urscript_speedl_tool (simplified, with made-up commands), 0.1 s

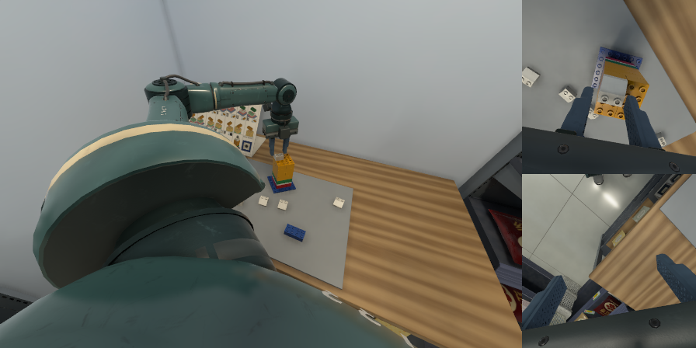R 326 184 -14, 0 100 0, -50 0 87, 110. L 63 398 546, 0 100 1, 96 0 28, 38. Base. Head 60 43. Camera 572, 0 69 73, 100 0 0

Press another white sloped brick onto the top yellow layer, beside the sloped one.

right: speedl(in_tool([0.000, 0.000, 0.000, 0.00, 0.00, 0.00]), a=5)
right: rq_move(0)
left: speedl(in_tool([-0.045, -0.154, -0.014, 0.01, 0.00, -1.00]), a=5)
left: rq_move(166)
set_base([0.000, 0.000, 0.00])
set_head([0.00, 0.00])
